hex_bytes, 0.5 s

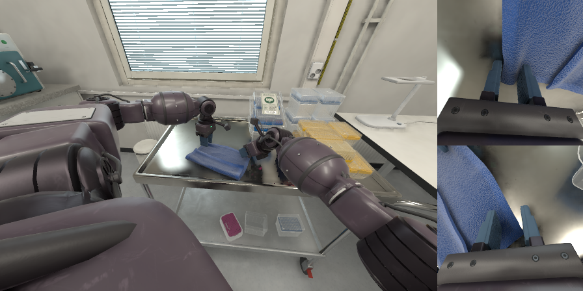R 119 394 489, -45 72 52, 81 8 58, 33. L -59 404 574, -3 100 -8, -44 -8 -89, 27. Camera 1268, 0 60 80, 100 0 0

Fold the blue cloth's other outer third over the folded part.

8027D87FC7FD7F1813D0B8028257FE7E77F4805D79
